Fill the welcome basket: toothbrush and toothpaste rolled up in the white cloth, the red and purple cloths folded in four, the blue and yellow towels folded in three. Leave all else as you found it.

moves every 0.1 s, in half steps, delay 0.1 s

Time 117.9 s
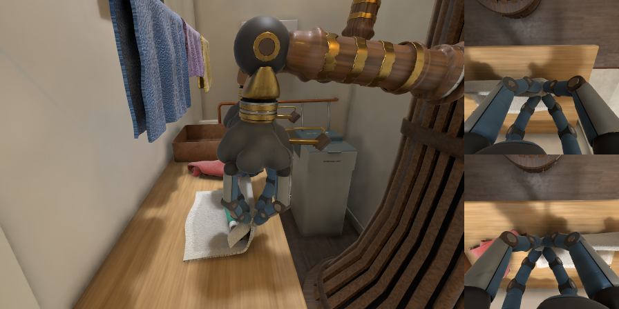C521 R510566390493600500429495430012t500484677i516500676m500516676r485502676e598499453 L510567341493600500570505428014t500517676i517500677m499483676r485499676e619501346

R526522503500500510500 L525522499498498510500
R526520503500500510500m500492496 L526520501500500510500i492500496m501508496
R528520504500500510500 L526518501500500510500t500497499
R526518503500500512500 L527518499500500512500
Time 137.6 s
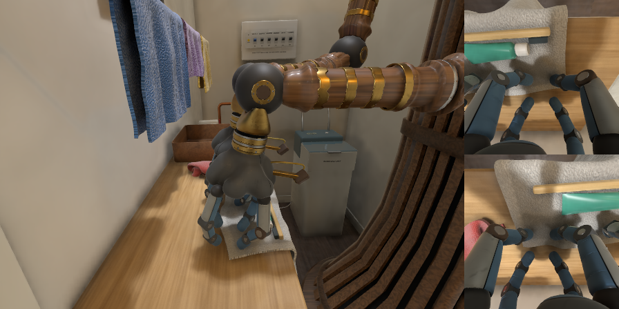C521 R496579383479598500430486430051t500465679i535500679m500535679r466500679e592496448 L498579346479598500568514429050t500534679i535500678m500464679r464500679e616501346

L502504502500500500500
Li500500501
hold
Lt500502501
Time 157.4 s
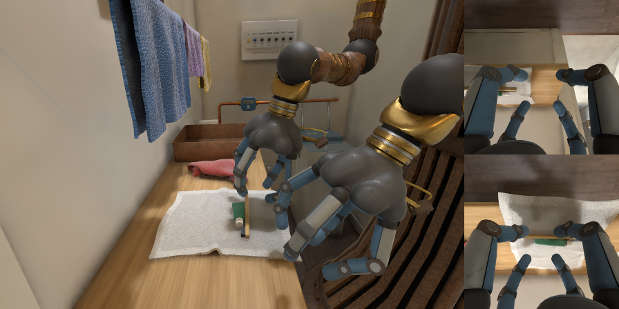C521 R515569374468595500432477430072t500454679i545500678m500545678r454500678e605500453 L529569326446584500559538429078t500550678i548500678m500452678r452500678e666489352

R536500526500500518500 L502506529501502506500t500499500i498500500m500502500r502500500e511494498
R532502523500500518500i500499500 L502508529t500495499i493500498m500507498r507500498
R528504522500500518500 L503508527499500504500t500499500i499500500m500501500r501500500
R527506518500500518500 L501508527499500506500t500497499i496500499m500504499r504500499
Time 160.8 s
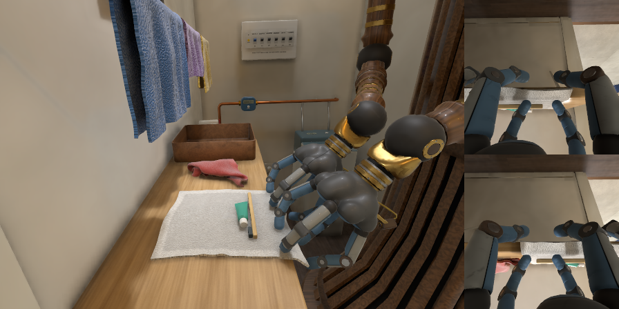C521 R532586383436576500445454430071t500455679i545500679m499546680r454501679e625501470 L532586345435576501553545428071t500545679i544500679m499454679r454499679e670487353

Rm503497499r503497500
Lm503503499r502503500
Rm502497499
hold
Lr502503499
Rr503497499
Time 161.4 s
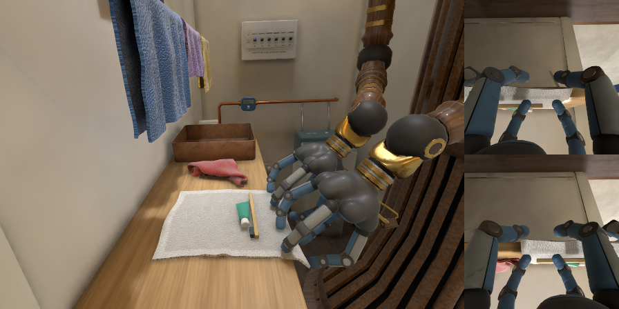C521 R532586383436576500446454430070t500455679i545500679m500545679r455500679e625501470 L532586345435576501553545428070t500545679i544500679m500455679r455500679e671487353

Rt500497500i503500500m502500499r500497499 Lt500503500i503500500m503500499r500502499
R504504503502502502500m502501499 L502504500502498502500m503499499r499502499
R504504501501502506500r499497499 L502504500501498506500
R504502501500500508500t500497500i503500500m501504500r496497500 L502502500500500508500t500503500i503500500m502496500r496502500
R502502500500500508500 L502502502501500506500i503500500m502496500r495502501
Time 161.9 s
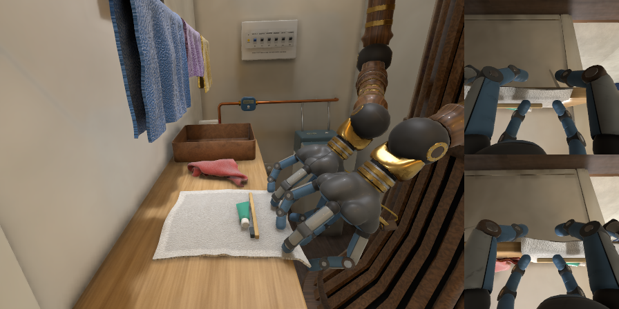C521 R532586383432574501447452430075t500452679i548500679m501546678r454499678e625501470 L532586344432574501552548429075t500548679i547500679m501454678r454500678e672486352

R500502502501500506500m501504500r496499500 L498500502501500506500m501495500r495502501
R493502503501500504500m500503500r497500500 L492500500r496502501
R487502502m499501501 L485502501499500504500r497501500
R482500500500500502500r498501501 L482500500m499500501
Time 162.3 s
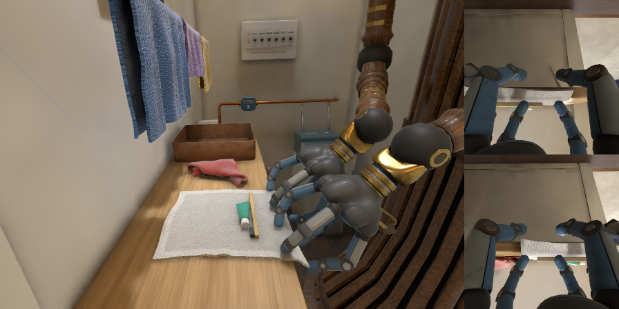C521 R530586383430571501449451430081t500450679i549500679m501550679r450498678e624501469 L530586345429571501550550429081t500550679i550500679m502449678r449502679e671487352

R479500502500500502500 L480500500500500502500r498500500
R482502500500500502500r500501501 L482500500m499501500r499499500
R486500499500500502500r501501500 L487500502502500502500m499501500r501499500
R491500502t500503500i498500500m500497500r503501500 L491500502t500497500i498500500m499503500r502499500
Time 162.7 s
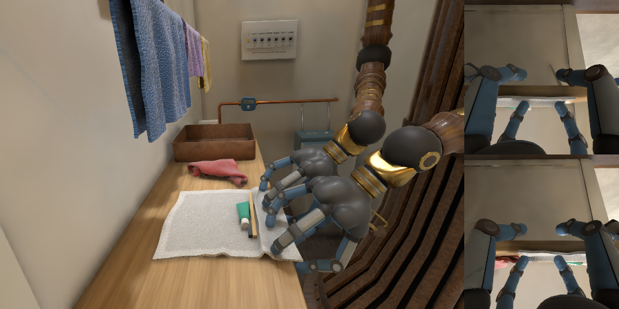C521 R526587383429570501449450430080t500450679i549500679m500550679r449500679e623501468 L526587345428570501549551429080t500550679i550500679m500450679r449501679e668488351

R498500502t500502500i496500499m500496499r504501499 L496500501500500500500t500498500m499502500r501499500
Rt500505499i491500498m500491498r509500498 Lt500495499i494500499m500507499r506499499
R502498502t500504500i496500500m500495500r505500500 L504498501t500496500i496500500m500505500r504500500
R504496503t500502500i498500500m500497500r503500500 L506496501t500495500i496500500m500505500r504500500
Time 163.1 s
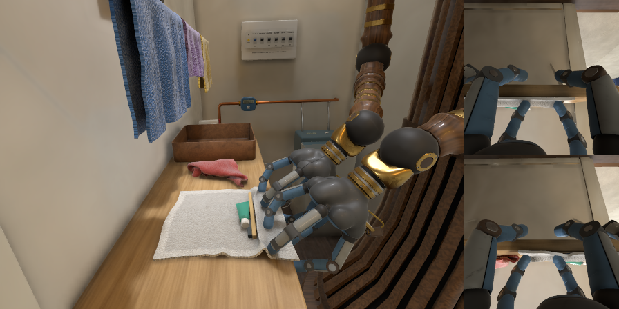C521 R526586383429570501450450430071t500455678i543500678m500546678r455500678e623501468 L525586345429570501549551429072t500545679i545500678m500454679r452500678e667488351

Rt500505499i494500498m500493498r506500498 L506496501t500496500i497500500m500505500r504500500
R504496501500500498500t500504500i496500500m500495500r504500500 L504496501500500498500t500495500i496500500m500506500r504500500
R504494501i497500501 L504494501i496500500m500506499r504500500
R504494501t500503501i498500502m500496501r502500502 L504494501t500496500i496500500m500506499r506500500
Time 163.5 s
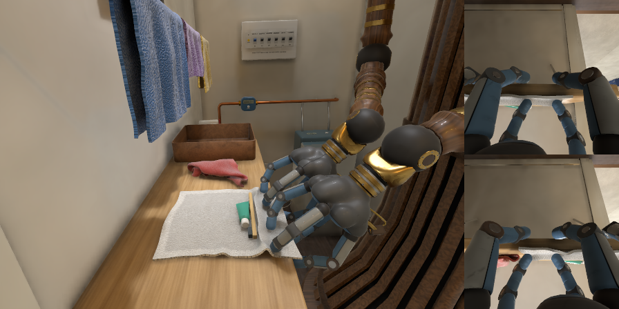C521 R527586383429571501449450430063t500459678i540500678m500542679r458500678e623501468 L526586345429571501549551429061t500539679i541500678m500458679r456500679e668488351

R504496501t500504501i496500501m500495500r504500501 L504494501t500496500i496500500m500506499r504500500
R506496501t500504500i495500500m500494500r505500500 L504494501t500495500i496500500m500505500r506500500
R506494501t500505500i495500500m500494500r506500500 L504494501t500496500i496500500m500504500
R504494501t500505500i494500500m500494500r506500500 L504496501498500498500t500495500i496500500m500504500r506500500
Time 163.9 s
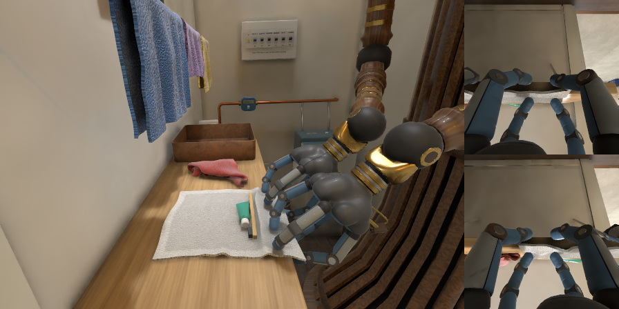C521 R528584383429571501449450430051t500465679i534500679m500536679r464500679e624501469 L527584345429571501550550429049t500533679i536500678m500465679r463500679e669488351

R502496500t500505500m500494500r506500500 L504496501i496500500m500505500
R504496501t500502500i497500499m500496499r504500499 L504496501500500500500t500495500i496500500r505500500
R504496501t500505498i492500497m500491497r508500497 L504496501i496500500m500505500r505500500
R504496501t500508497i488500495m500487495r512500495 L504494501t500495500i496500500m500505500r505500500
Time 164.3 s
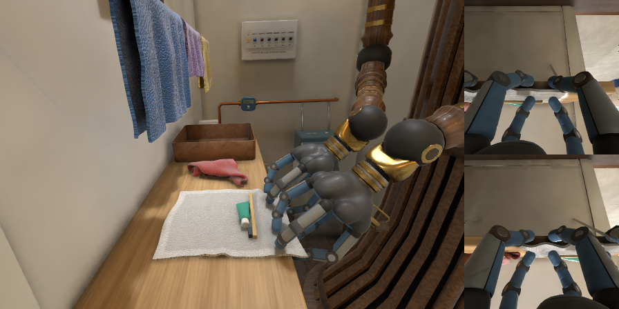C521 R528584383429571501449450430042t500469679i529500678m500531679r469500678e624501469 L528584345430571501550550429040t500528679i532500678m500469679r468500679e670487352

R504496501t500508497i488500495m500488495r511500495 L506494501i496500500m500505500r505500500
R506496501t500501502i500500502m500500502r500500502 Lt500495500i496500500m500505500r505500500
R506496501500500498500t500500503i503500504m500502504r498500504 L504496501i496500500m500505500r505500500
R506496501t500501502i502500504m500501503 L504496501t500495500i496500500m500505500r505500500
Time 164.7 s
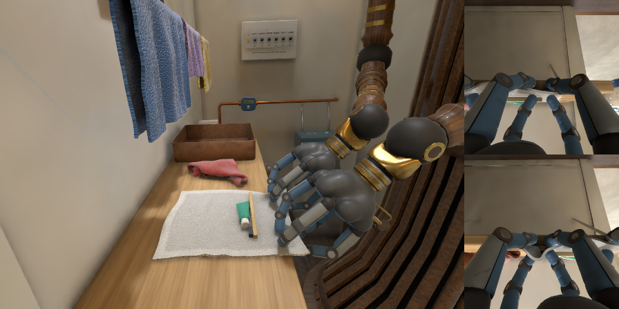C521 R529583383430571501449451429031t500475679i524500678m500525679r475500679e625501469 L528583344430571501550550429027t500522679i527500679m500476679r474500679e671487352

R504496501t500505500i498500501m500496501r503500501 L504496501i496500500m500505500r505500500
Rt500505500i496500500m500495500r505500500 Li496500500m500504500r505500500
R502498500t500502500i497500499m500497499r503500499 L502498500i495500500r504500500
Rt500504498i492500497m500492496r508500497 Lt500497500i495500500m500504500r506500500
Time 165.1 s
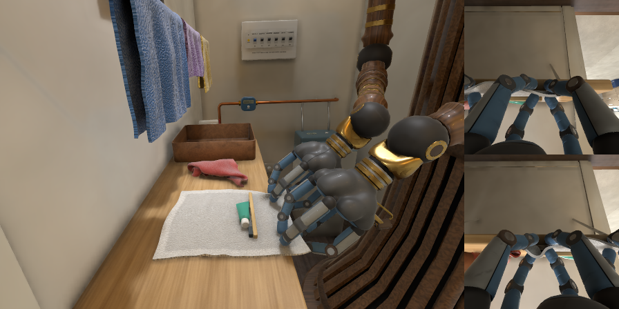C521 R529583383430571502449451430022t500479679i521500679m500521679r478500679e625501470 L529583344430571501550550429021t500520679i523500679m500480679r479500679e671486352

Rt500508496i488500494m500488494r512500494 Li495500500
R502498500i489500494m500488494r511500494 L504498503t500499500i499500500m500503499r502500499
Rr508500496 Lt500496498i494500497m500508496r507500496
Ri493501497 Lt500493496i490500495m500512494r511500494
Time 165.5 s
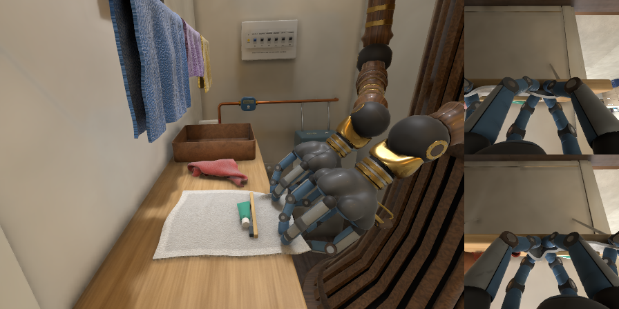C521 R529582383430571502449451430011t500485676i514499676m500515676r484500676e625501470 L529582345430571501550550429014t500517678i518500678m500483678r483500678e671486352

hold
R502500502 L500500500t500495498
Rt500503498
Lt500497498
Lt500498499i495499498m501505498r507502497
hold
Lt500495498i492499496m501508496r510502496
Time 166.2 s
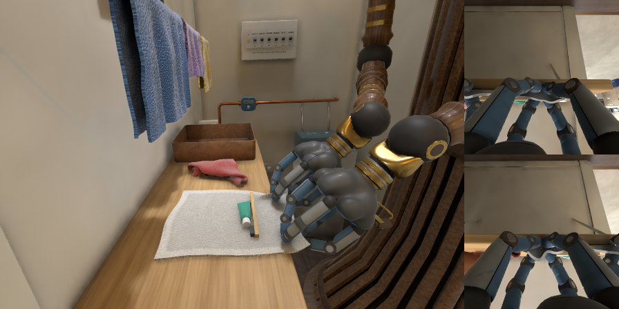C521 R529583383430571501449451430011t500486676i514499676m500516677r484500676e625501470 L529582345430571501550550429006t500513677i514501677m499487677r486497678e671486352

Lm501509495r510502495
Lr511502494
Rt500503499 Lt500495497i491499495m501509495
hold
Lt500495497
hold
Rr508500496
R500496502 L500496500
R498490502498500498500i493501496 L496492499498500498500
R494488501499500494500 L494488499499500494500m501509495
R491486502499500494500 L492484500500500492500e489504514
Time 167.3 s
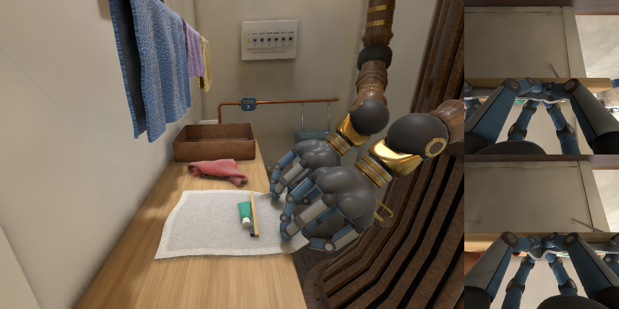C521 R529581383431573501448452430011t500485676i514499676m501516677r484500676e625501470 L528581344431573501551549429005t500513677i514502677m499488677r486497677e671487352

R489484502499500494500 L488484500500500492500t500498499i496498498m501504498r506503497e487506514
R487482502500500492500 L488484500500500492500t500497499i495498498m501505498
R487484502500500490500 L488482500500500490500t500496498i494498497m501506497r508503496
R487484502500500490500 L486484499500500490500i492499496m501508496r509503496e481510492
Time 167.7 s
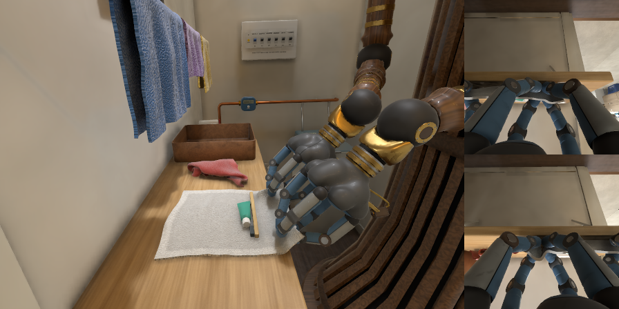C521 R526577383437578500444455430011t500485676i514499676m501516677r484500676e624501469 L525577344437578501555545429006t500513677i515501677m499488677r486497678e668488355

R485484501500502490500 L484484501500500490500t500494497i491499495m501509495r511503495e478512489
R483482503500502488500 L485484501498500487500
R481482502501500486500 L484482501499500485500i491498495m501509495
R481484502499500485500 L480480500501500486500
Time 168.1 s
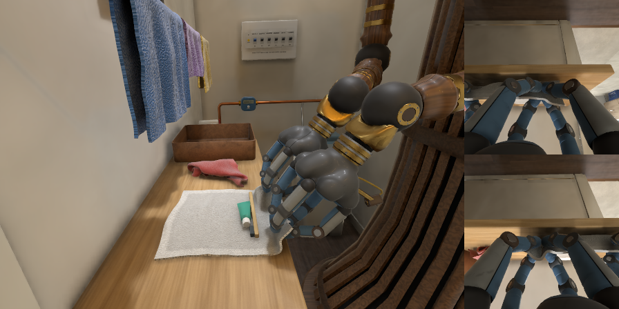C521 R523574383444583501441460430011t500485676i514499676m501516676r484500676e621501467 L522575344444583500558540429005t500513678i514502677m499488677r487497678e662491354

R481484502499500485500 L480484500501500486500
R479484502501500484500 L480484500499500484500
R479488502501500484500 L480486500499500484500
R479490502499500484500 L478490500499500484500
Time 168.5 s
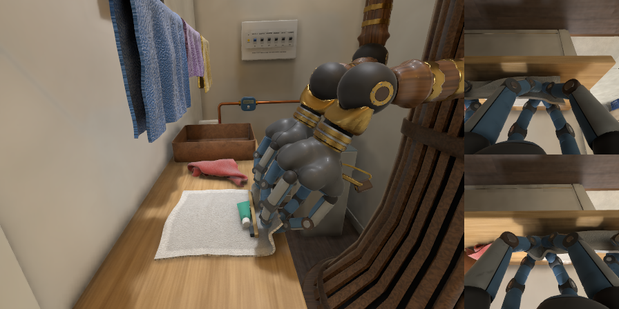C521 R518572383454589500436467430011t500485677i514499676m501516676r485500676e617501463 L518572344454589500562533429005t500513678i514502677m499488677r487497678e653494353

R479494502499500484500 L480494500499500484500
R479496504501500484500 L479496502499500484500
R479498504501500484500 L479496502501500484500
R479498502499500484500 L480496500502500482500
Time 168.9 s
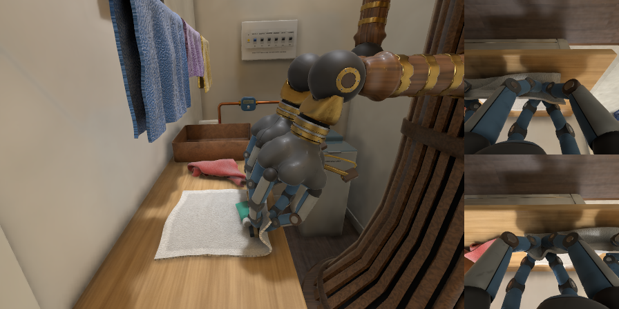C521 R514571383465594500433475430011t500485677i514498676m501516676r485499676e610500458 L513571345465594500566525429005t500513678i514502677m499488677r487497678e642498351

R479498502499502484500m499492496 L478498500500500482500
R479496502501502484500 L478498500499500484500
R479498502501500484500 L480498500499500484500
R481498502499500485500 L482498500499502484500
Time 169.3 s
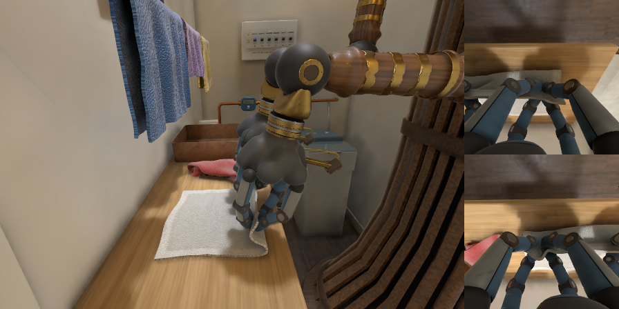C521 R509571383479598500430485430011t500485677i514498676m501515676r485499676e602499453 L508571344478598500569515429005t500513678i515502677m499489677r487497678e629500349

R481500504499500485500 L481498502499502484500
R481502504501500484500 L481502502499500484500
R481506504501500484500 L481504502499500484500
R481508502499500484500 L482506500501500484500
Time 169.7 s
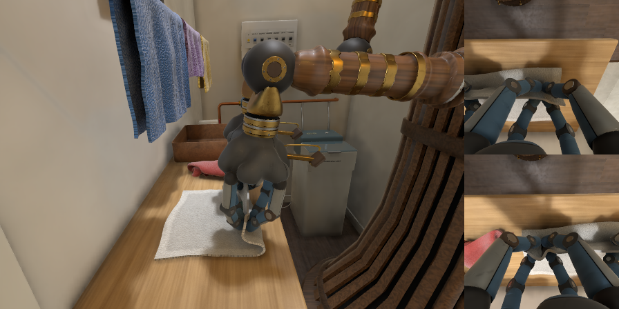C521 R505572383489599500429492430011t500485677i514498676m501515676r485499676e594497448 L505572345489599500570508429005t500513678i515502677m499489677r487497678e617501347

R485506503500500488500 L485504501500500488500
R491504502500500492500 L490502500500500490500
R497502504 L498502502
R501500504500500498500 L500498502
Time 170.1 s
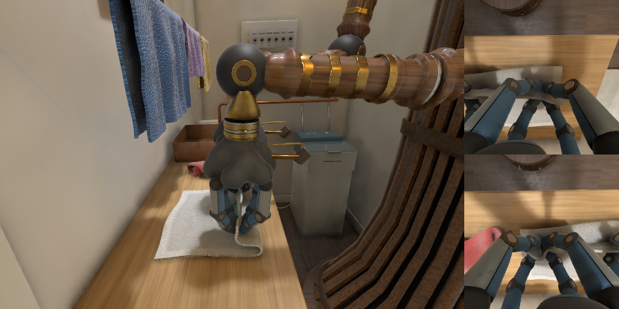C521 R502573383496600499429497430011t500485677i514498676m501515676r485499676e589495446 L502573344496600500570503429005t500513678i515502677m499489677r487497678e609501346

hold
hold
hold
hold
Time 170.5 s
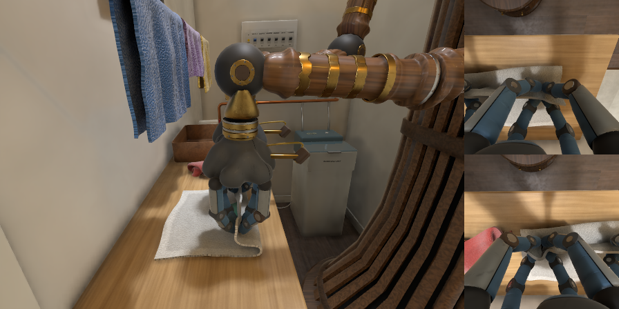C521 R503573383497600499429497430011t500485677i514498676m501515676r485499676e589495446 L502573344496600500570503429005t500513678i515502677m499489677r487497678e609501346

hold
R499498504502500502500 L502500502500500502500
R499498504501500504500 L499498504499500504500t500496498i493498497m501506497r507503496
R499498504501502506500 L499498504499500504500t500501500i499498500m501498500r500503499
R497498504501502506500t500502499i496502498m499495498r504501498 L500498502499500506500t500506501i504498501m501493502r494503501
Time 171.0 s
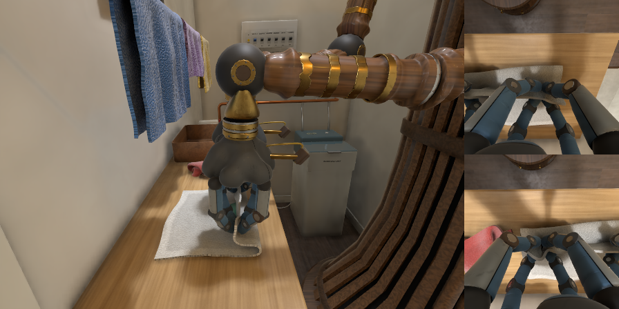C521 R502573383494600500428496430011t500485677i514498676m501515676r485499676e590495446 L501573345495600500570504429006t500514678i515502678m499488677r486497678e610501346

R497498504501500506500t500496501i503502501m499502501r498501501 L498498502499500506500t500505501i503498501r495503501
R496498501501500506500t500493502i508502502m499507502r493501502 L495496503499500506500t500509500i508499500m500490501r490503501
R496498501501500506500t500493502i508502502m499507502r493501502 L495496503501500506500t500503500i503500500m500496500r496501500
R493498503501500506500t500493501i510501502m499509502r491500502 L495498503501502506500t500506500i507500500m500493500r494500500
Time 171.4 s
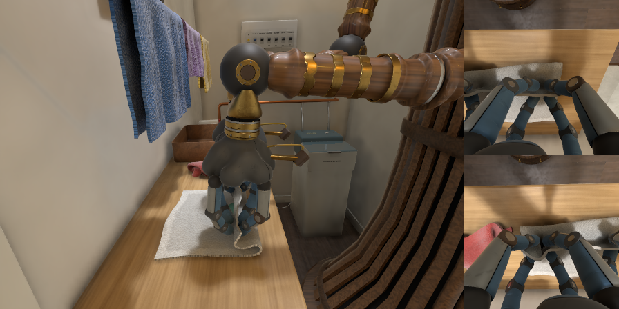C521 R500573383489599501429493430024t500478679i521500678m500522678r478500678e590496446 L500573345490599500570507429024t500522679i521500678m500478679r478501678e611501346

R493500503500500508500t500497500i505500501m500504501r496500501 L493498503500500508500t500503500i503500500m500497500r497499500
R492500500500500508500t500495500i506500500m500505500r495500500 L491500502500500508500t500505500i506500500m500494500r494500500
R490498500500500508500t500497500i503500500m500502500r498500500 L489500502500500508500t500502500i503500500m500497500r497500500
R489498502500500508500t500495500i505500500m500505500r495500500 L489500502498500510500t500505500i506500500m500495500r495500500
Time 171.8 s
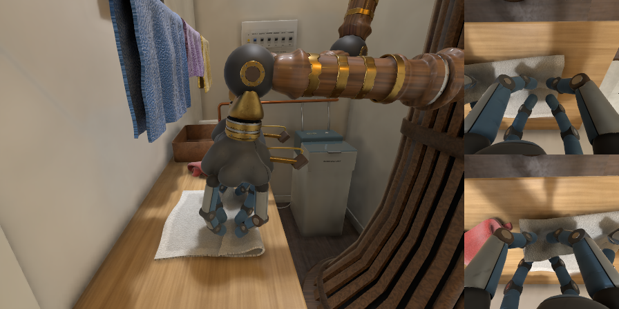C521 R498573383484599501429489430034t500473679i527500678m500527679r474500679e591496447 L497573345484599500569511429033t500526679i526500678m500474678r474500678e613501346

R491500502498500508500t500497500i503500500m500503500r497500500 L491500502498500508500t500503500i503500500
R493500503498500508500t500495500i505500500m500505500r495500500 L493498503501500506500t500505500i506500500m500495500r494500500
R496498501t500497500i503500500m500503500r497500500 Li503500500r497500500
R500496500t500495500i506500500m500506500r494500500 L500496500500500502500t500506500i506500500m500494500r494500500
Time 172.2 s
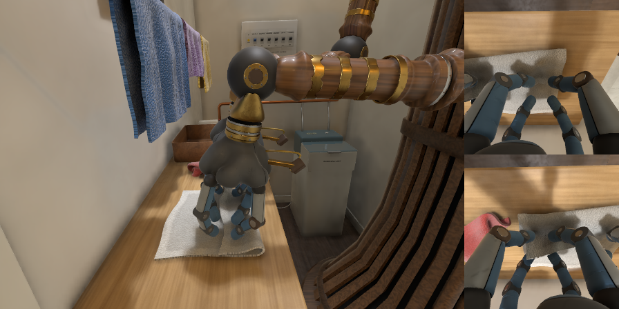C521 R496573383479598501430486430044t500468679i531500679m500531679r469500679e592496447 L495573345480598500569514429043t500532679i531500678m500469678r469500678e614501347

R502492502t500498500i503500500m500503500r497500500 L500492500t500503500i503500500m500497500r497500500
R504488503t500494500i506500500m500506500r493500500 L502488502t500506500i506500500m500494500r494500500
R504486501t500497500i503500500m500503500r497500500 L504484503t500503500i504500500m500497500r496500500
R504486501t500493500i507500500m500507500r493500500 L504484503t500506500i507500500m500493500r493500500
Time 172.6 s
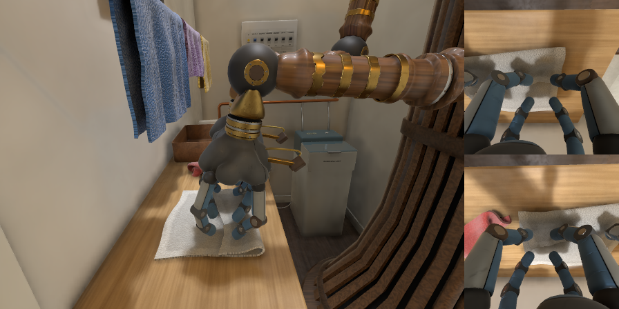C521 R496571383479598501430486430054t500463679i537500678m500537679r463500679e592496448 L495571345480598500569514429055t500537679i537500678m500463678r463500678e614501347

R505488503t500497500i503500500m500503500r497500500 L506488501t500503500i503500500m500496500r497500500
R508492502t500495500i506500500m500506500r494500500 L508492502t500505500i505500500m500494500r495500500
R512494500i503500500m500503500r497500500 L512494502
R516494501t500495500i505500500m500505500r495500500 L516494501t500505500i505500500m500495500r495500500
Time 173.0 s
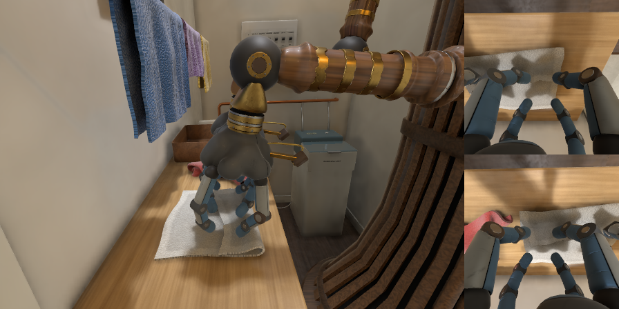C521 R497569383479598501430486430065t500457679i542500679m500542679r458500679e593497448 L497569345480598500569514429066t500543679i542500678m500457678r458500678e616501347

R520496502500500498500t500497500 L520496502500500498500t500503500
R522496500501500496500t500496500i505500500m500505500r495500500 L524496503499500496500t500504500i504500500m500496500r496500500
R522496500r497500500 L524496501t500503500i504500500r496500500
R520498502500500498500t500496500i504500500m500504500r496500500 L520498502500500498500t500504500i504500500m500496500r496500500
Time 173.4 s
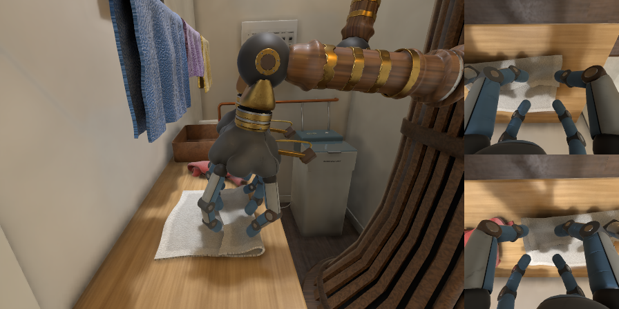C521 R501568383481598501429487430075t500453679i547500679m500547679r453500679e595497449 L501569345481598500569513429075t500547679i547500678m500453678r453500678e619501347

R516498503 L514498501500500498500
R510498502498500498500 L510498502
hold
hold
